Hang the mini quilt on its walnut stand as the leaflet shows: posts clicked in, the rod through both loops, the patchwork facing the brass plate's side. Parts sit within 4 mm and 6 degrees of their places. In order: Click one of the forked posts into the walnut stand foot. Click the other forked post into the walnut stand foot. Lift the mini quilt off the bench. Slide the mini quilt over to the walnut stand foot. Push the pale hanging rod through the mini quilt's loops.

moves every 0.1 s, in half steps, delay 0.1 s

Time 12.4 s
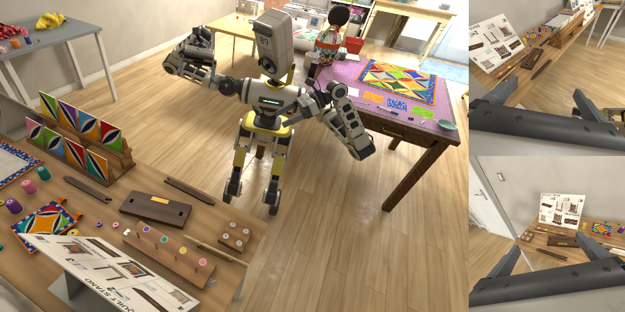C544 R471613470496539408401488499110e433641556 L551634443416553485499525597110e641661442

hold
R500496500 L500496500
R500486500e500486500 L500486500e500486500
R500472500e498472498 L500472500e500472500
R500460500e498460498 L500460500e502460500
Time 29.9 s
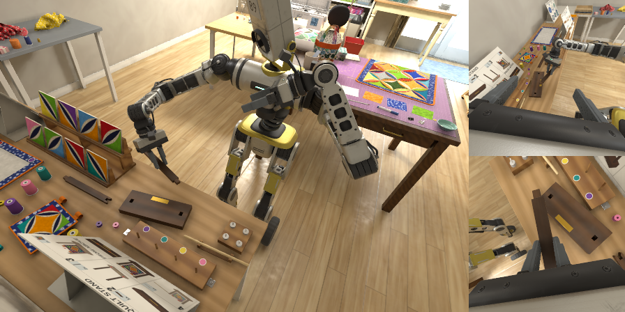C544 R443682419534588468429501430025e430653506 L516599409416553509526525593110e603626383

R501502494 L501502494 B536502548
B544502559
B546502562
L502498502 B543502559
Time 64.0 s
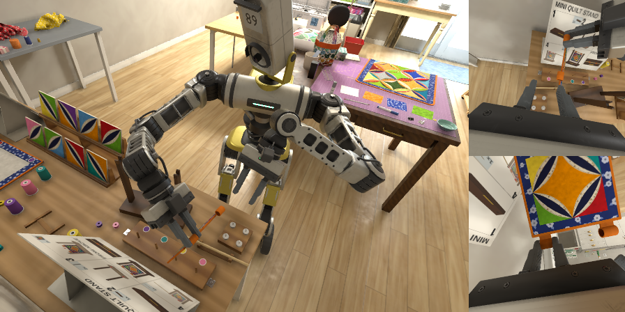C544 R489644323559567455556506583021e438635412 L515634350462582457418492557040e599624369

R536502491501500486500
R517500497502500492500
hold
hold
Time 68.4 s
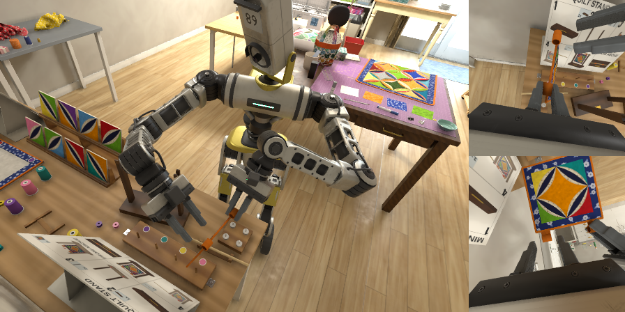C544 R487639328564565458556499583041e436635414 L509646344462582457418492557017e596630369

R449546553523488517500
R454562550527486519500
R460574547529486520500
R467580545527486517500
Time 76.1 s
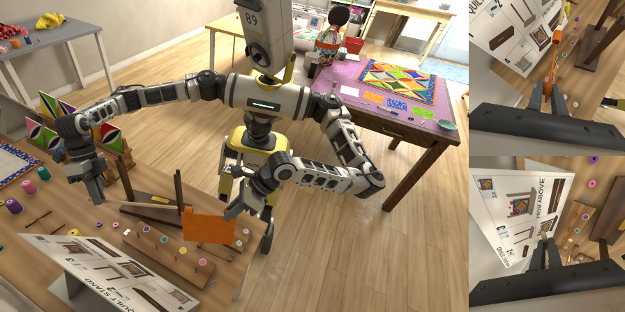C544 R418654355525586455505545589007e413629448 L506655350442580483505525597017e605633371

hold
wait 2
R496500501
R492500500
R487500502
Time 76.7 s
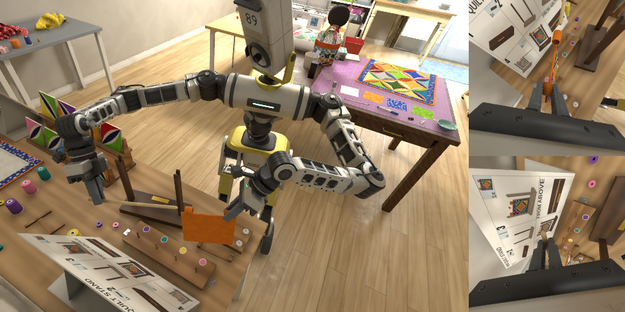C544 R417654355525586455505545589007e413629448 L506655350442580483505525597017e605633371

R486500499
R486500499
R490500500
hold
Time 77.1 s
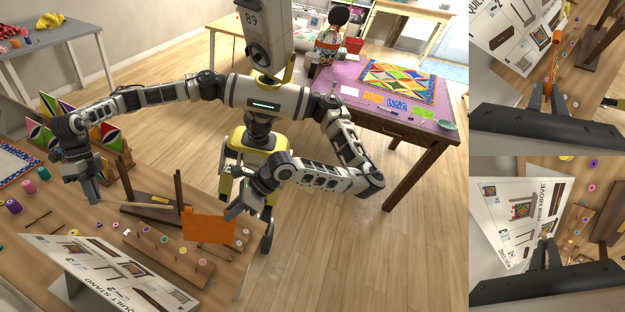C544 R414654355525586455505545589007e413629448 L506655350442580483505525597017e605633371

hold
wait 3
R489496502496500499500 L492494500504500501500
R475488501492500500500 L480488500508500500500
R457480502485502501500 L463478501515502499500
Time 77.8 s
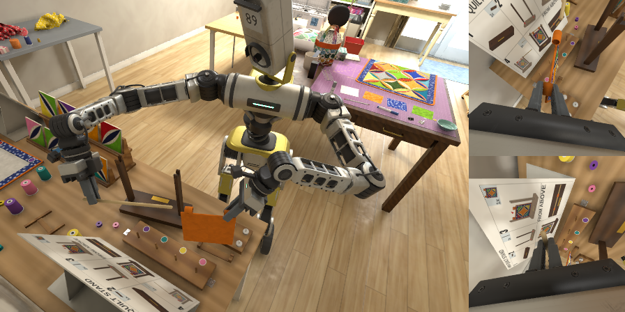C544 R413654355525585453505547588007e412628449 L505655350442580484505523597017e603632371

R445472502481502502500 L451470501521502498500
R440468503477502502500 L445466502525502499500
R444466503477504504500 L445466502525500499500
R465472501481504502500 L457474502518500499500
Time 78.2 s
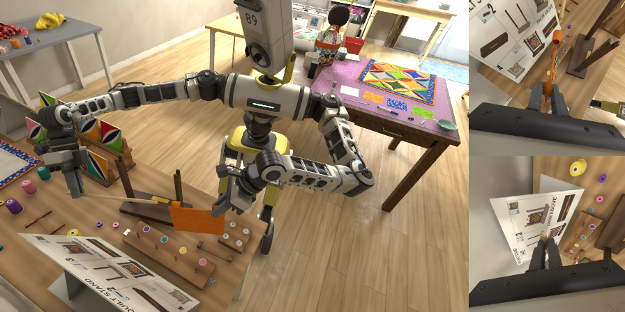C544 R403648355523579443505557582007e411628452 L496649350443582496507510599017e593629369

R486480499485502501500 L473482501512500500500
R506490499 L488492500
R516496499498500502500
R516500499 L500500500
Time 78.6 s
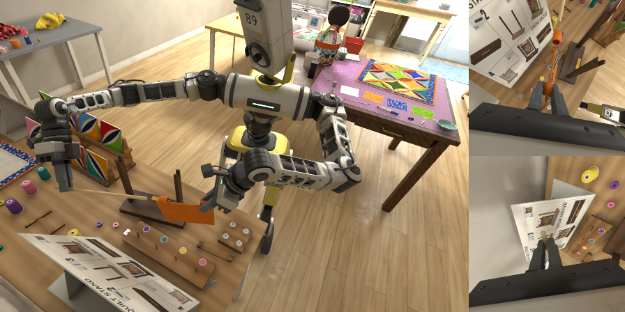C544 R399644356521573435506566575007e410627456 L489645350443582504507499600017e584626369

R513500498
hold
hold
hold
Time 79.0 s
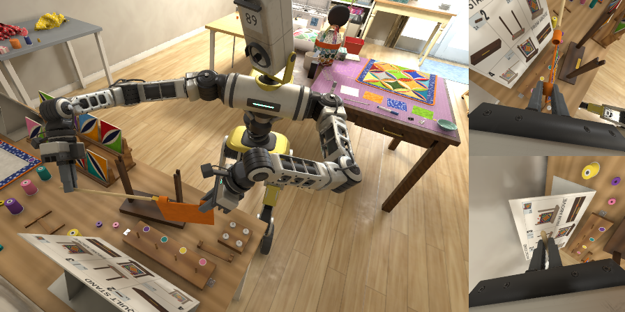C544 R401644355521573435505566575007e410627456 L489645350443582504507500600017e584626369

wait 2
R502500500
R504500499
R511500498500498498500
R516498499
R525498499
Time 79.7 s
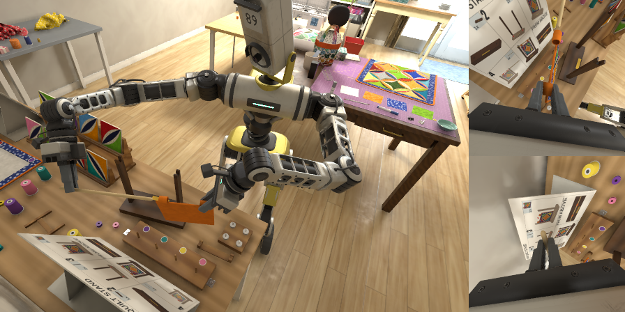C544 R402644355521573435505566575007e410627456 L489645350443582504507500600017e584626369

R533500498
R545502497
R556500497
R568500497
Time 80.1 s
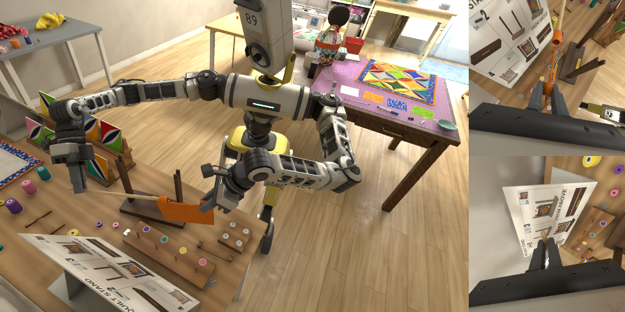C544 R409644355522573435505566575007e410628457 L489645350443582504507500600017e584626369

R574500496
R570500495
R558500495
R539500497
